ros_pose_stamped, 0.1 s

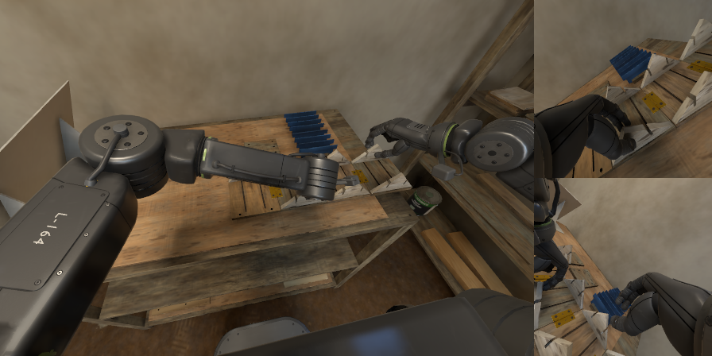R 437 -340 200, 38 17 -91, 82 38 42, 17, tips 13 25 104, 20 54 105, 6 54 105, -8 34 55, -18 33 50. L 429 -182 79, -1 -15 -99, -100 -3 2, 18, tips 13 -23 104, 20 -53 105, 5 -53 105, -8 -35 51, -18 -33 46. Base. Head -11 50. Camera 129 -18 528, 63 -12 -77, -19 -98 0
right_pose: {position: {x: 0.4371, y: -0.3402, z: 0.2001}, orientation: {x: 0.525, y: 0.824, z: 0.179, w: 0.115}}
right_gripper: {position: 0.0169}
right_thumb: {thumb_x: 0.0129, thumb_y: 0.0245, thumb_z: 0.1043}
right_index: {index_x: 0.0196, index_y: 0.0541, index_z: 0.1048}
right_middle: {middle_x: 0.0055, middle_y: 0.0539, middle_z: 0.1049}
right_ring: {ring_x: -0.0079, ring_y: 0.0337, ring_z: 0.0550}
right_little: {little_x: -0.0175, little_y: 0.0325, little_z: 0.0498}
left_pose: {position: {x: 0.4293, y: -0.1823, z: 0.0786}, orientation: {x: 0.716, y: -0.694, z: 0.046, w: 0.057}}
left_gripper: {position: 0.0178}
left_thumb: {thumb_x: 0.0128, thumb_y: -0.0229, thumb_z: 0.1041}
left_index: {index_x: 0.0200, index_y: -0.0533, index_z: 0.1048}
left_middle: {middle_x: 0.0055, middle_y: -0.0533, middle_z: 0.1046}
left_ring: {ring_x: -0.0082, ring_y: -0.0349, ring_z: 0.0508}
left_little: {little_x: -0.0181, little_y: -0.0334, little_z: 0.0460}
base: {forward: 0.0000, left: 0.0000, turn_left: 0.000}
head: {pan: -0.192, tilt: 0.873}

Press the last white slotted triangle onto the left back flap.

right_pose: {position: {x: 0.4371, y: -0.3404, z: 0.1997}, orientation: {x: 0.525, y: 0.824, z: 0.179, w: 0.115}}
right_gripper: {position: 0.0167}
right_thumb: {thumb_x: 0.0130, thumb_y: 0.0242, thumb_z: 0.1043}
right_index: {index_x: 0.0196, index_y: 0.0542, index_z: 0.1047}
right_middle: {middle_x: 0.0055, middle_y: 0.0534, middle_z: 0.1049}
right_ring: {ring_x: -0.0080, ring_y: 0.0338, ring_z: 0.0551}
right_little: {little_x: -0.0173, little_y: 0.0325, little_z: 0.0498}
left_pose: {position: {x: 0.4373, y: -0.1736, z: 0.1099}, orientation: {x: 0.716, y: -0.695, z: 0.046, w: 0.057}}
left_gripper: {position: 0.0174}
left_thumb: {thumb_x: 0.0128, thumb_y: -0.0240, thumb_z: 0.1048}
left_index: {index_x: 0.0200, index_y: -0.0530, index_z: 0.1049}
left_middle: {middle_x: 0.0054, middle_y: -0.0539, middle_z: 0.1046}
left_ring: {ring_x: -0.0082, ring_y: -0.0339, ring_z: 0.0545}
left_little: {little_x: -0.0181, little_y: -0.0334, little_z: 0.0490}
base: {forward: -0.0001, left: -0.0002, turn_left: 0.000}
